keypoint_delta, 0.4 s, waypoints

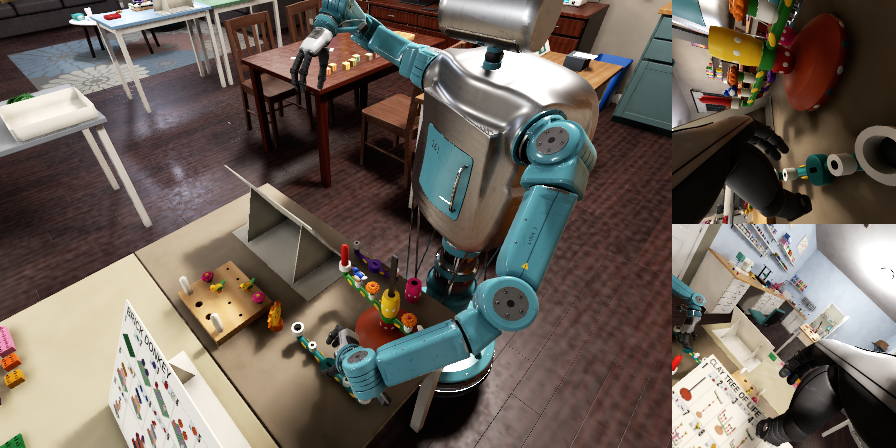R -78 373 957, -15 96 -22, -57 -26 -78, 62, tips 15 8 124, 21 85 125, 4 85 125. L -41 824 440, -55 83 13, -22 0 -98, 61, tips 15 -9 124, 21 -85 125, 4 -85 125. Base. Camera 1628, -2 67 74, 100 3 0

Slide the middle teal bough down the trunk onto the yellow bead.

R500500500503501504498499497t500500500i500500500m500500500 L499532499503500508498500489t500494500i500507500m500507500 B500500500
